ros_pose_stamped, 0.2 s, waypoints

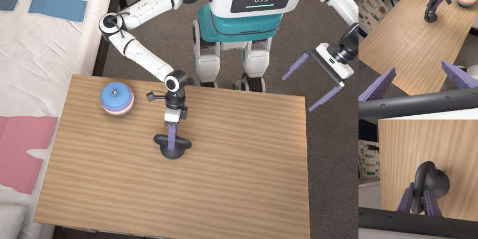R 549 -358 80, 56 -13 -82, -79 23 -57, 24. L 465 89 241, 25 -52 -82, -90 -44 0, 128. Camera 920 -370 1229, -37 4 -93, 11 99 0
right_pose: {position: {x: 0.5488, y: -0.3582, z: 0.0801}, orientation: {x: -0.576, y: 0.761, z: -0.230, w: 0.191}}
right_gripper: {position: 0.0241}
left_pose: {position: {x: 0.4652, y: 0.0888, z: 0.2407}, orientation: {x: 0.809, y: -0.505, z: 0.255, w: 0.161}}
left_gripper: {position: 0.1280}

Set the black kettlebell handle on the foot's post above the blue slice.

right_pose: {position: {x: 0.5484, y: -0.3577, z: 0.0819}, orientation: {x: -0.576, y: 0.761, z: -0.229, w: 0.191}}
right_gripper: {position: 0.0000}
left_pose: {position: {x: 0.4652, y: 0.0887, z: 0.2407}, orientation: {x: 0.809, y: -0.505, z: 0.255, w: 0.161}}
